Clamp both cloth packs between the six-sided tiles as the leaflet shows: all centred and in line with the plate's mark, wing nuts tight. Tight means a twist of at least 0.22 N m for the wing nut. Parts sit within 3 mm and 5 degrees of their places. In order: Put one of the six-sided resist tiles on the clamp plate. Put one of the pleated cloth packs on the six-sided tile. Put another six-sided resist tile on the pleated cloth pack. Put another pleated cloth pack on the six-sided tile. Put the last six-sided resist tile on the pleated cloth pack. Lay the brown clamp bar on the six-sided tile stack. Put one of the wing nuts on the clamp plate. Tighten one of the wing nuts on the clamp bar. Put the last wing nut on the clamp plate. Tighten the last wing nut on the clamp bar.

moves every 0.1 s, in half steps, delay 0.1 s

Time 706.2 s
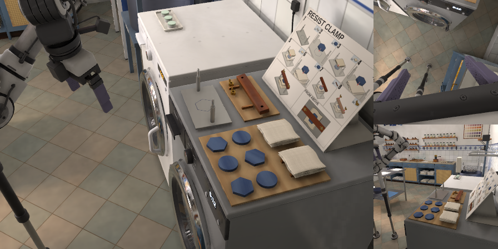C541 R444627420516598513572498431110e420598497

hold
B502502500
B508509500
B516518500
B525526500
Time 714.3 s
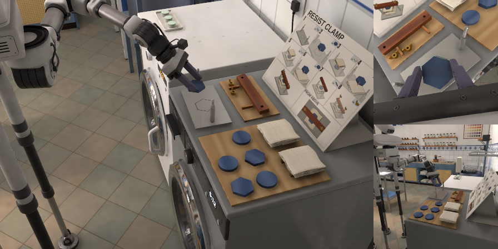C541 R504690518567572482475500403056e390636578

R498536505502504499500
R498518501
R498506501500502500500
R500500500
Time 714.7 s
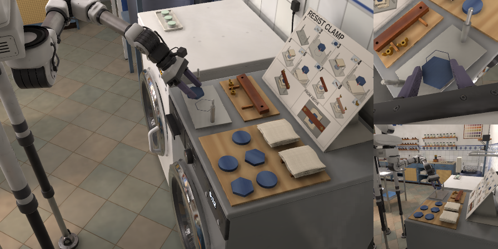C541 R504697519567572481472500404056e389641579

hold
hold
R513508496
R525516492
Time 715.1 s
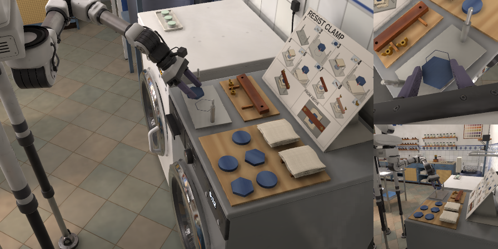C541 R504697519567572481472500404056e390641579

R534526488
R536530487
R529530490e537516498
R518528496500498500500e527514496
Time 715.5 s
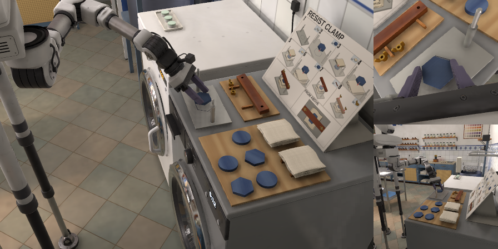C541 R511702517567572480472500404056e397645579

R507524496e514516497
R504522498500500500518
R502512499
hold
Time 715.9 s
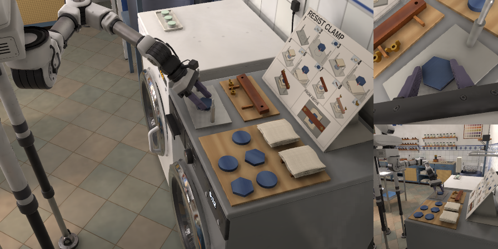C541 R512706516567572481472500404056e401648578

hold
hold
hold
hold
hold
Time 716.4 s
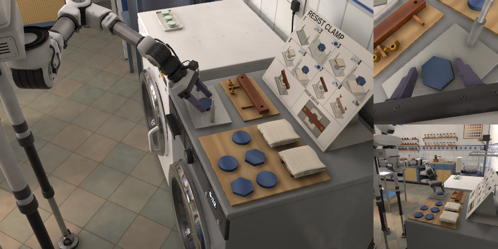C541 R512707516567572481472500404074e401648578

R501484502500498500500
R501466502500494500500
R501440502500490500500
R501422502500488500500
R505404497499486498500
